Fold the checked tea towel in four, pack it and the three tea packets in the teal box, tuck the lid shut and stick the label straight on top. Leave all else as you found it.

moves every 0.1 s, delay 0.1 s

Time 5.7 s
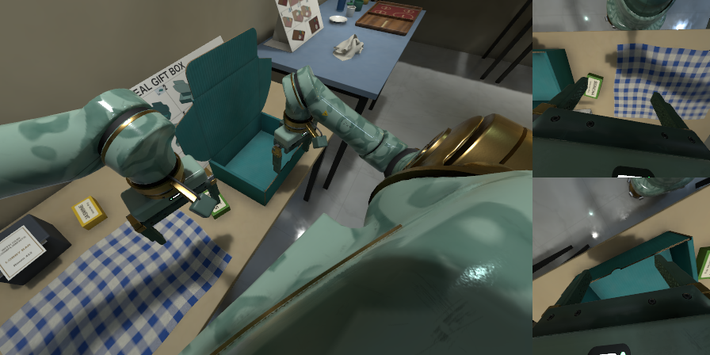C554 R518614348500600499427499432110e578588321 L463592293501600500426501432110e405528250 E457554

hold
E510496
E534487
E568474
E599462
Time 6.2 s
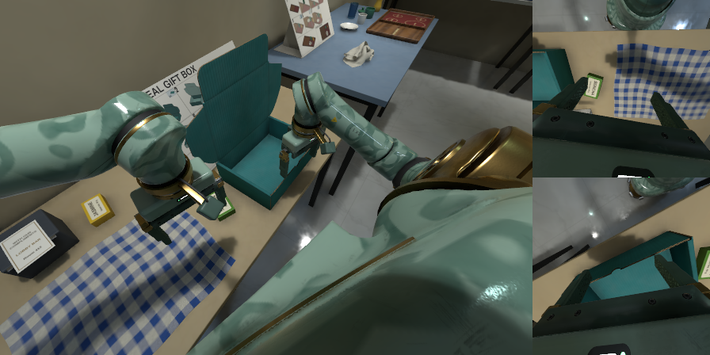C552 R531615345500600499419499441110e588589311 L470593296501600500419501441110e408529260 E464552

E618455
E620454
E604460
E572472
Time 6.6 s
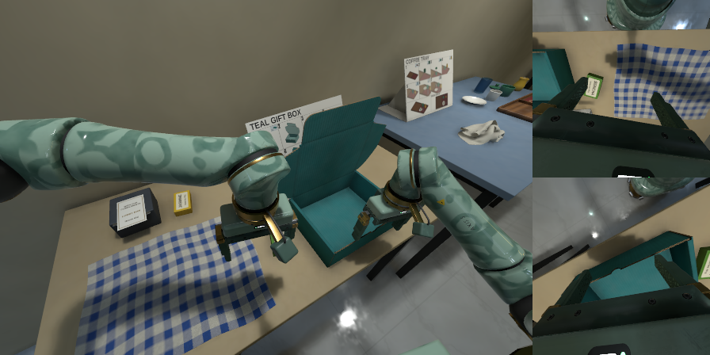C541 R581618314500600499401499486110e614593257 L504596300501600500401501487110e432532298 E492541

hold
hold
hold
hold
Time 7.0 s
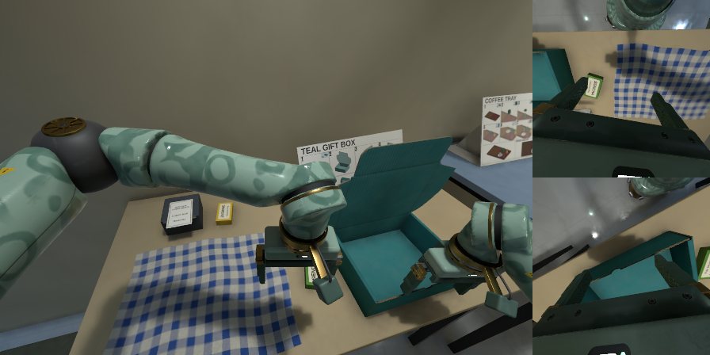C538 R591619302499600499400499499110e617594241 L513598298501600500400501500110e442533306 E500538

hold
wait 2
B498503502
B492510508
R499499499 B485519516
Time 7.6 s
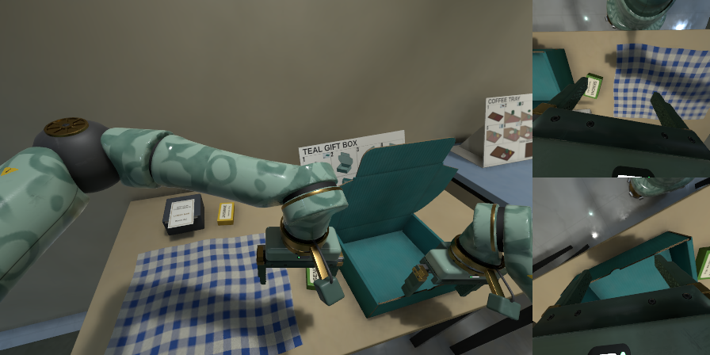C538 R591620301499600499400499500110e616594240 L513598298500600500400500500110e441533305 E500538

B478528523
B473534528
B470537531
B469538532
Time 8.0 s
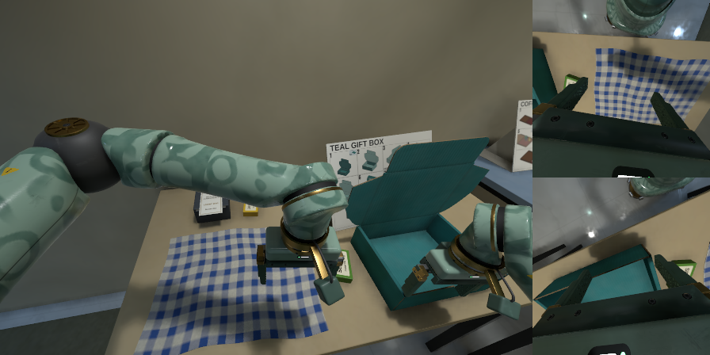C538 R591619301499600499400499500110e617594241 L513598298500600500400500500110e442533306 E500538

L500499499 B471536531
B475532527
B480525521
B487516513
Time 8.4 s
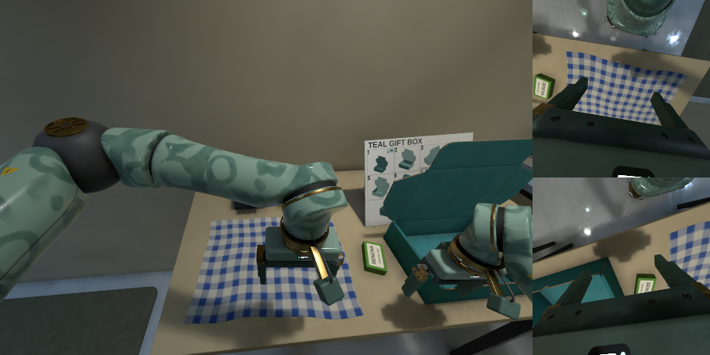C538 R592619302500600499400500500110e618594241 L514597298501600500400501500110e443534307 E500538

L502500500 B495507505
hold
hold
hold
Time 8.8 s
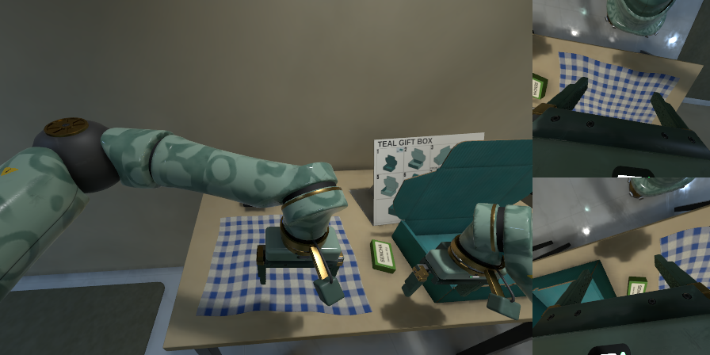C538 R591619301499600499400499500110e616594240 L513598298500600500400500500110e441533306 E500538

hold
hold
hold
L494499514500480497487
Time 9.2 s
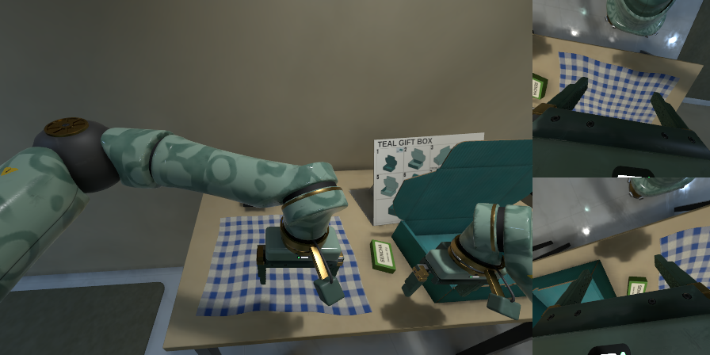C538 R591619301499600499400499500110e617594241 L513598298500600500400500500110e442533306 E500538

L487499528500460495473
L483499534500453494500
L484499534500453494487
L485499534500453494500e476516498
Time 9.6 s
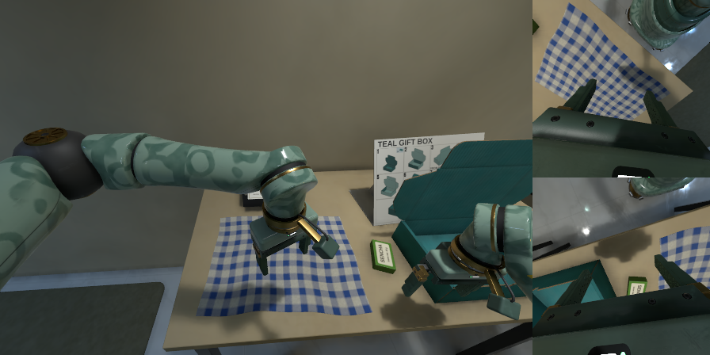C538 R591619301499600499400499500110e617594241 L507597311508600502420508440070e431538306 E500538

L485499534501453494487
L484499534501453494500
L484499534501453494495
L484499534501453494500
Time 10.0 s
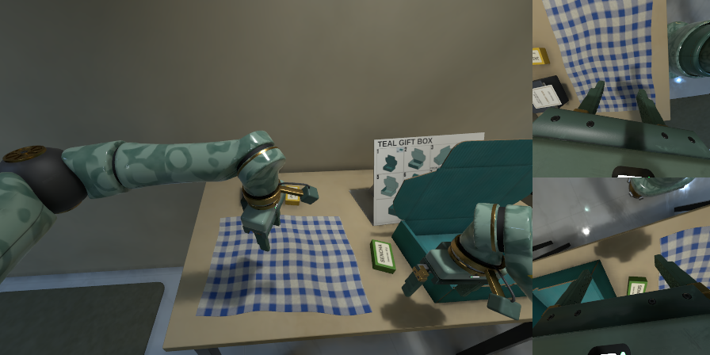C538 R591619301499600499400499500110e617594241 L501597327513599510480513403052e423544305 E500538

L484498534501454494500
L484499533500455494500
L483499533500455494500e497511498
L483499533501455495500e500510499
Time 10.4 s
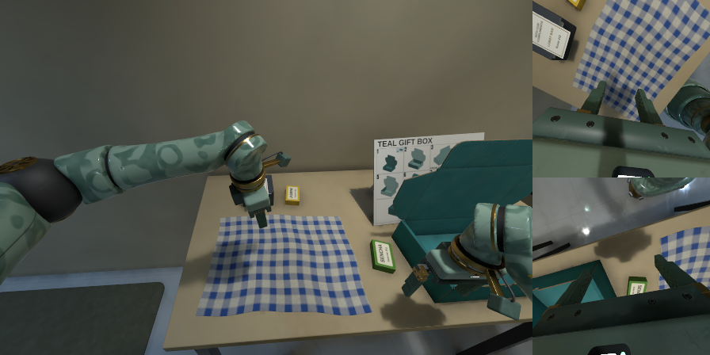C538 R591619302499600499400499500110e617594241 L493596342512598519547511413052e420548304 E500538

L483499532501456495500
L484499531501456495500
L483498531501455494500
L483498532501455494500e509497502
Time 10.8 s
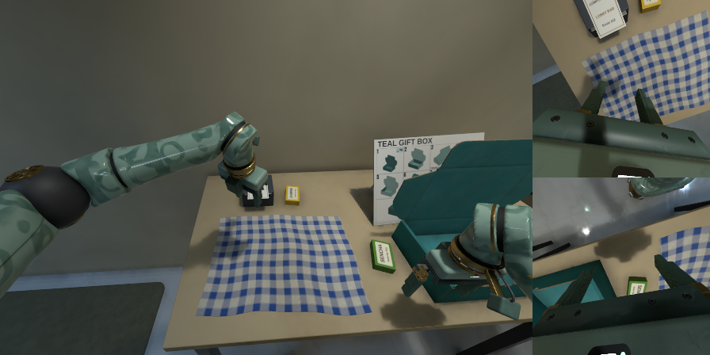C538 R591619301499600499400499500110e617594241 L486596356505597525592505461052e422550304 E500538

L484498530501459495500e511492503
L491498518501475497500e507494502
L497499505501491499500
hold
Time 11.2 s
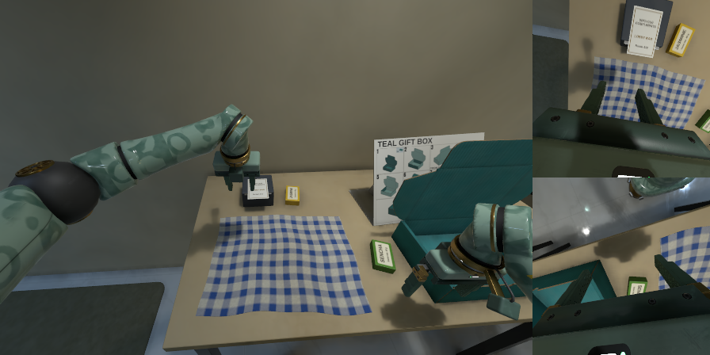C538 R591619301499600499400499500110e617594241 L482596364500597526600500501052e425548305 E500538

L500499499
hold
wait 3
L501499499
hold
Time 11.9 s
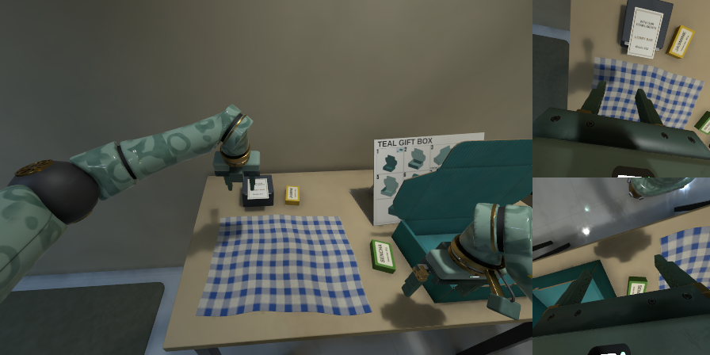C538 R591619301499600499400499500110e617594241 L482596364500596526600500500052e425548305 E500538

hold
hold
R479491506505500500481
R459482514510500500461
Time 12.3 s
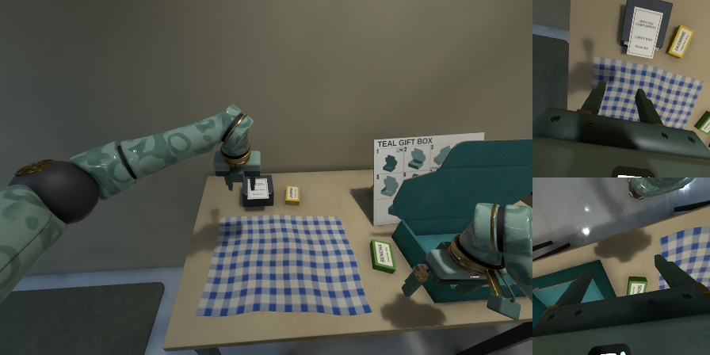C538 R588618303499600502400499500101e616594242 L482596364500596526600500500052e425548305 E500538

R451478517513500500500
R451478516513500500480
R450478516513500501500
R453479515512500501500
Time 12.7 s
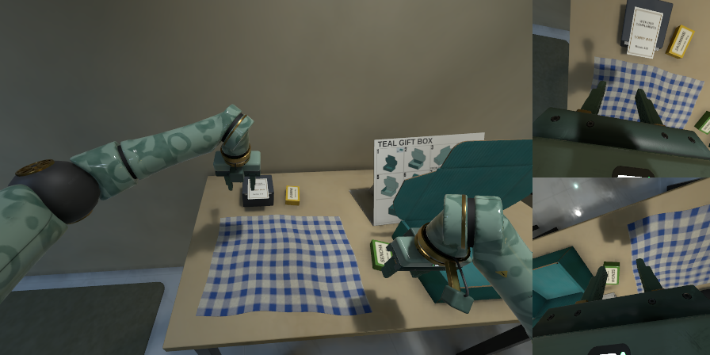C538 R567609310500598521400500500051e611594256 L482596364500596526600500500052e425548305 E500538

R470487509507500501500
R489495503
hold
hold
